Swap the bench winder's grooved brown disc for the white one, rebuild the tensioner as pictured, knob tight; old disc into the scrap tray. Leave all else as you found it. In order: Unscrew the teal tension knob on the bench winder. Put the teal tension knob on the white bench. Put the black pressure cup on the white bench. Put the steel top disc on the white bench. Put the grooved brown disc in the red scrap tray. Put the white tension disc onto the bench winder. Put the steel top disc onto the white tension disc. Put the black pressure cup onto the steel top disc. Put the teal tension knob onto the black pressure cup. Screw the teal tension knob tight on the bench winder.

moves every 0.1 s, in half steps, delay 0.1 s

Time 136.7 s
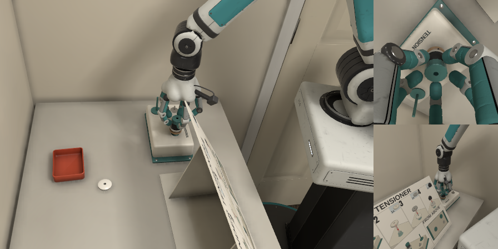C541 R512663441500600500400500509038t500473647i526492646m516522647r484522646l474492647e582526434

R502498502500520500500
R502498500
hold
R502498502t500502500i499500500m499498500r501499500l502500500
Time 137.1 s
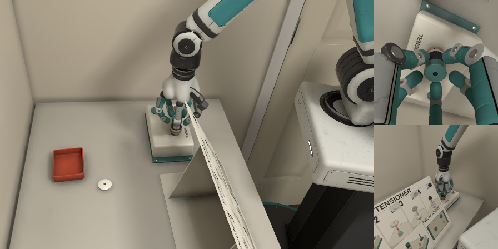C541 R512663441500600500406500535038t500473647i526492646m516522647r484522646l474492647e582526434

Rt500505500i496501500m497495500r503496500l505501500
Rt500505500l505502500
Rt500505500i496502500m497495500r503496500l505502500
R502498502500498500500t500505500i495502500m497495500r503496500l505502500
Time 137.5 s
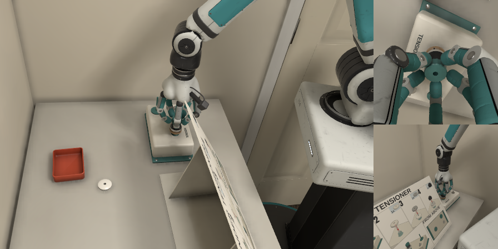C541 R512663441500600500406500534030t500478647i523492646m513518647r486519647l479493647e582526434

R502498502500496500500t500501500m497495500r503496500l505502500
R502498502500486500500i499500500m499499500r503496500l501500500
R502500502498452500500t500505498i496501498m497496497r502497498l505501497
R502500502498418500500t500510495i489503494m493490493r506492494l512504493
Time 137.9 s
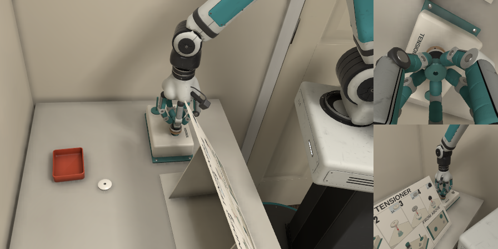C541 R512663441500600500403500524026t500478647i522493647m512516648r488516648l480494648e582526434

R502498502500402500500t500515493i482505491m489485490r510487491l518506490
R502498502500398500500t500515492i481506489m488483489r511486490l519506489
R502498502500398500500t500514493
R502498502500398502500i482505490r511486490
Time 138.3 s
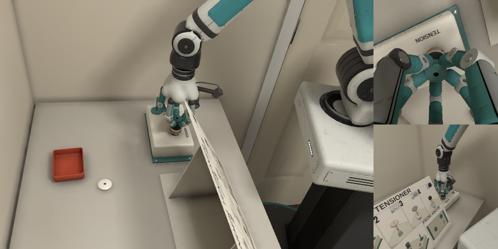C541 R512663441500600500412500452023t500481647i520494646m511516647r488516646l482495646e582526434

R502498502500398502500
R502496502500400500500
R500498502500400500500
R502498502500398500500
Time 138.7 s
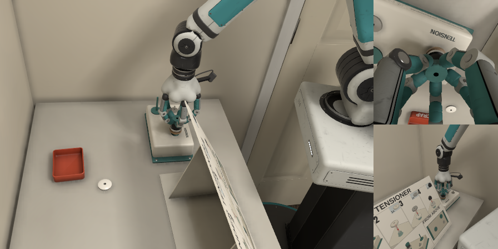C541 R512663441500600500470500404023t500481647i520494646m511516647r488516646l482495646e582526434

R502496502500398500500
R502498502500398500500
R502498502500398500500
R502498502498400500500l518504490
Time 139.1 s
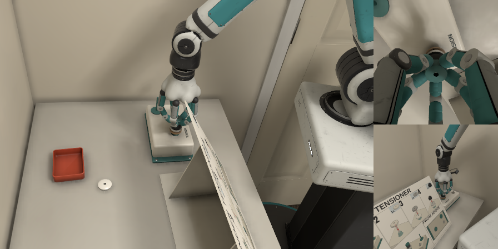C541 R512663441500600500546500411023t500481647i520494646m511516647r488516646l482495646e582526434

R502498502498400500500
R503498504500406502500
R501498504500440502500
hold
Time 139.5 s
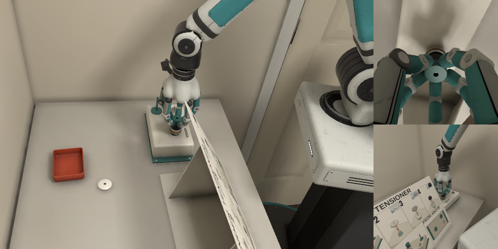C541 R513663441500600500593500463023t500481647i520494646m511516647r488516646l482495646e582526434

hold
hold
R502498502500500500500
hold
hold
hold
R502498502m489483489r512487490l519503490
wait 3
Rt500509495i488504493m492488492r509490493l513502493
R501498504500502500500t500503499i496501498m498496498r503497498l504501498
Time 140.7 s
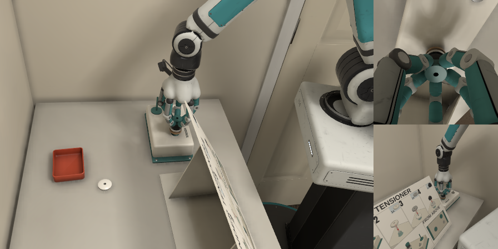C541 R513663441500600500594500467023t500481647i520494646m511516647r488516646l482495647e582526434

Rt500499500i501500500m500501500r500501500l499500500
hold
R500498502500502500500t500499500m501500500r500500499l500499500
R502498502500510500500t500499500i501499500m501500500r500500499l500499500
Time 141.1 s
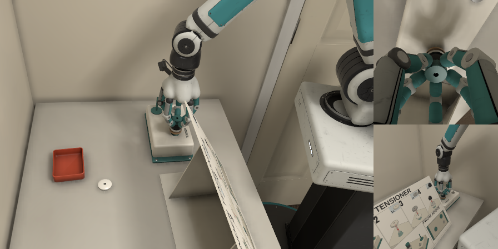C541 R512663441500600500594500466027t500479647i521494647m512518647r487518647l480495647e582526434

R502498502500544500500t500497500i503499500m502502500r498502500l497498500
R502498502500582500500t500494500i506498500m504505499r496505500l494497499
R502498502500598500500i505498500l494496499
R502498502500602500500i502499500m502503499r499502500l496498500
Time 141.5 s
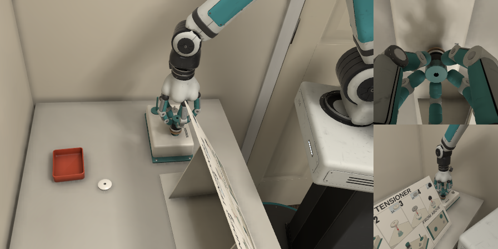C541 R512663441500600500571500430034t500475647i525492646m515520647r485520646l476493646e582526434

R502498502500602500500l499500500
R502498502500602500500
R502500502500602500500
R502500502500602500500
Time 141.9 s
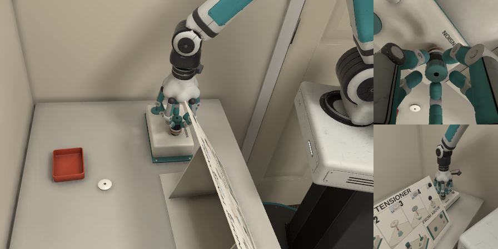C541 R512663441500600500510500401038t500473647i526492646m516522646r484522646l474492646e582526434

R502498500502602500500
R502498500502602500500
R502498502500602500500
R502498502500602500500
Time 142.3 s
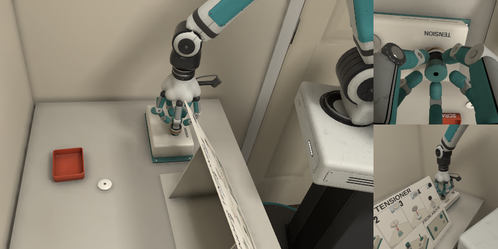C541 R512663441500600500430500429038t500473647i526492646m516522646r484521646l474492646e582526434

R500498502500602500500
R500498502500602500500
R502498502500602500500
R502498502500596500500
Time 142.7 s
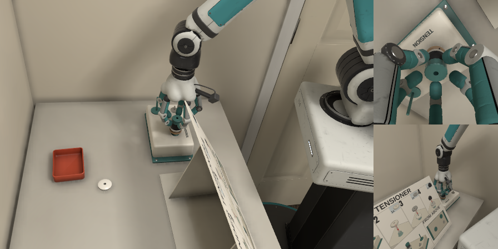C541 R512663441500600500400500499038t500473647i526492646m516522646r484521646l474492646e582526434

R502498500500560500500
hold
R502500502
hold
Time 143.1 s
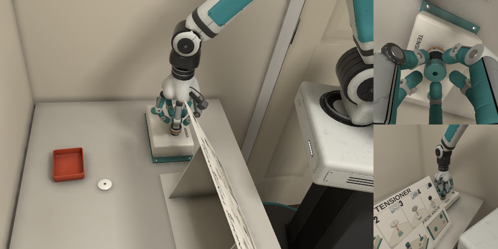C541 R512663441501600500406500535038t500473647i526492646m516522646r484521646l474492646e582526434

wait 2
Rt500504499i497501500m498498500r502498500l503501500
Rt500506499i496501500m497497500r503496500l504501500
Ri495501500m497497500l504501500
Rt500504500i495501500m498496500r503496500l504501500
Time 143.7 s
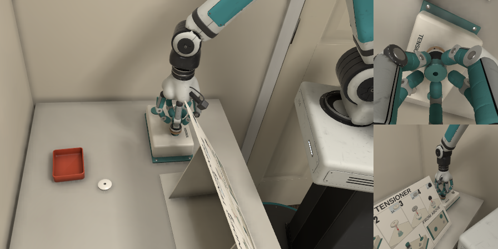C541 R512663441501600500406500534032t500477646i523493647m514520646r486519646l477493646e582526434

R502498502500496502500t500499500i495502500m498496500r503496500l504501500
R502498502500486502500i499500500m498496500r503496500l504501500
R502498502500452500500t500499500i500500499m497496500r500500499l505501500
R502498502498416500500m497496500r500500499l501500500
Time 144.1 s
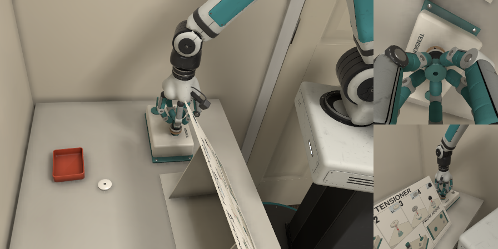C541 R512663441500600500403500525027t500477646i522493647m512517647r488516647l480493647e582526434

R502498500498402500500t500504499i491503497m496495497r505494497l506502497
R502498502500400500500t500509496i484505493m493490493r509488493l512505493
R502500502500398500500t500513493i480506489m490485488r513483489l518507489
R502498502500398500500t500511494m490485489r512484489
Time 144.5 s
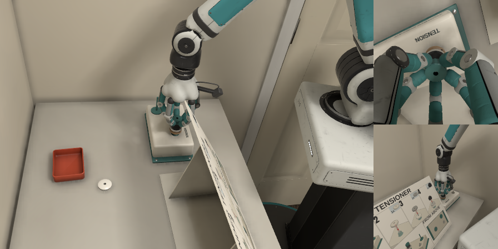C541 R512663441500600500412500453024t500479646i520494647m511516647r488516647l482493646e582526434

R502498502500398500500i482506490
R502498502500398500500
R503498504500400500500
R503498504500400502500
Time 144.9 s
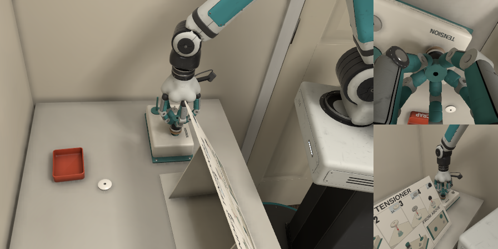C541 R512663441500600500470500404023t500479645i519494646m510516646r488515646l482494646e582526434

R503498504500398502500
R503498504500398500500
R501498504500398500500
R501498504500398500500
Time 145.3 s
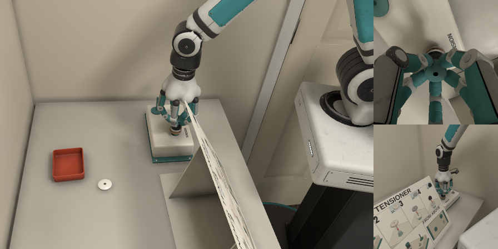C541 R513663441500600500546500411023t500479645i519494646m510516646r488515646l482494646e582526434

R501498504500400500500
R501498504498406500500i482507490m492486491
R501498504498442502500
R500498502500480502500
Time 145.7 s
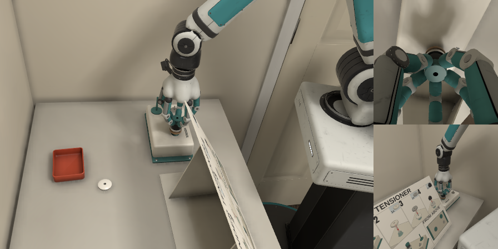C541 R513663441501600500593499463023t500480645i519494646m510516646r488516646l482494646e582526434

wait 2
Rt500505498i491503496m496493496r507491495l509503496
R501498504500502500500t500499500i499500500m500499500r500499500l501500500
Ri501500500m500501500r500501500l499500500
hold
R500498502500504502500t500499499i501500499m501500499r500500499l500500499
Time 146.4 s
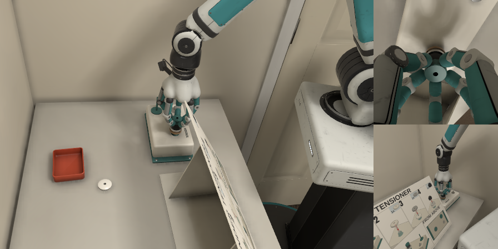C541 R513663441500600500594500466027t500478646i520494647m511518647r487517647l480493647e582526434

R500498502500510500500m501500499r500500499l500499499
R502498502500544500500t500496500i504498499m503502499r498502499l497498499
R502500502500582500500t500498500i503499500r498502499l496498499
R502498502500600500500m502502500l497499500
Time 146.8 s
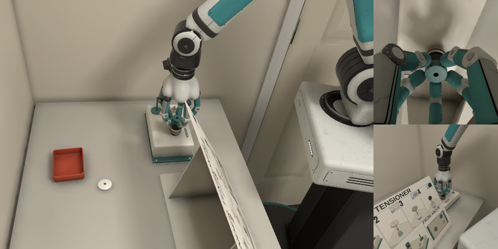C541 R512663441500600500583500444031t500476645i522493646m513519646r486519646l479493646e582526434

R502498502500602500500t500500501i502499501m502502501r498503501l497499501
R502498502500602500500t500499501m502502501r499502501
R502498502500602500500t500498501
R502498502500602500500l499500500
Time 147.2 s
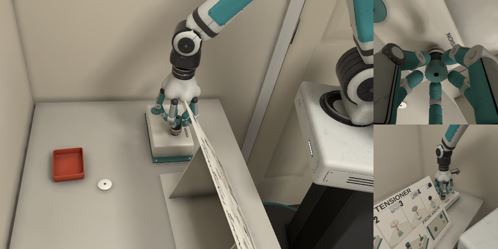C541 R512663441500600500520500402036t500475646i525492646m515521646r484521647l475492646e582526434

R502498500500602500500
R502498500500602500500i501500500
R502498502500602500500
R502500502500602500500
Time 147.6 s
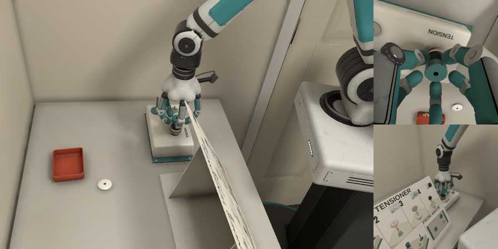C541 R512663441500600500445500417037t500473646i525492647m515522647r484521647l475492646e582526434

R502500502500602500500
R502498502500602498500
R500498502500602498500
R500498502500602500500
